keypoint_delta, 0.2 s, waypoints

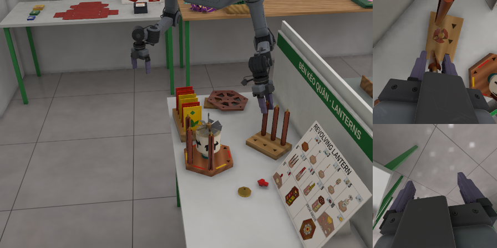R -272 948 2082, 0 100 0, -78 0 63, 94. L 348 909 1547, 24 94 -25, -73 0 -68, 36. Base. Camera 1080, -1 54 84, 100 2 0

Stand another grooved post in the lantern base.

L500502500505499504496499496
